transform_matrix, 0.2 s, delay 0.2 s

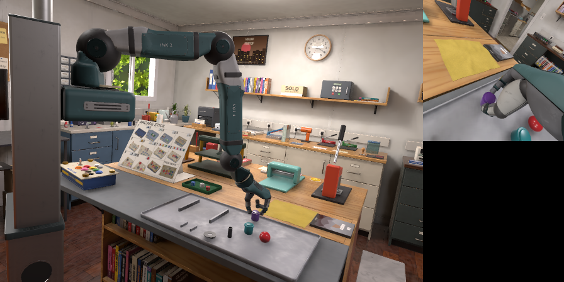R 581 -163 47, 16 20 -97, 77 -63 0, 16, tips 15 23 124, 15 66 126, 7 43 68. Base. Camera -138 -836 452, 58 80 -16, 82 -57 9
matrix: 0.613 0.773 0.162 0.581 0.746 -0.634 0.203 -0.163 0.259 -0.003 -0.966 0.047; gripper: 0.016; thumb: 0.015 0.023 0.124; index: 0.015 0.066 0.126; middle: 0.007 0.043 0.068
base: 0.000 0.000 0.000

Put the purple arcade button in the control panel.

matrix: 0.584 0.797 0.155 0.568 0.770 -0.604 0.207 -0.139 0.259 -0.001 -0.966 0.109; gripper: 0.002; thumb: 0.015 0.033 0.123; index: 0.016 0.057 0.123; middle: 0.007 0.043 0.064
